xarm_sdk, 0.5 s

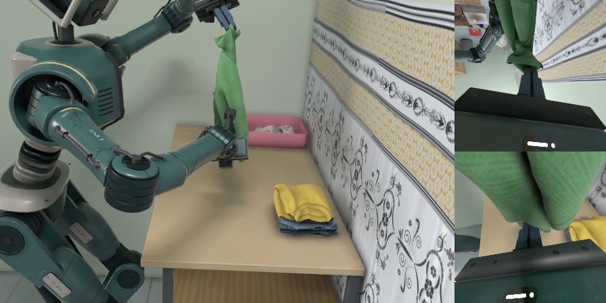R 449 -39 158, 19 83 -52, 98 -13 15, 3. L 430 -33 497, 38 -76 -52, 90 16 42, 3. Base. Camera 344 -1238 646, 8 93 -37, 100 -6 6
right.set_servo_cartesian([449.3, -39.5, 158.4, 163.9, -57.3, 96.1])
right.set_gripper_position(21)
left.set_servo_cartesian([430.3, -33.4, 497.0, 141.6, 48.0, 69.3])
left.set_gripper_position(20)
base.move(0.0, 0.0, 0.0)

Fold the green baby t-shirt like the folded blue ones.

right.set_servo_cartesian([448.8, -39.7, 158.4, 163.9, -57.3, 96.2])
right.set_gripper_position(0)
left.set_servo_cartesian([430.2, -33.2, 497.2, 141.5, 48.1, 69.3])
left.set_gripper_position(44)
base.move(0.0, 9.7, 0.0)
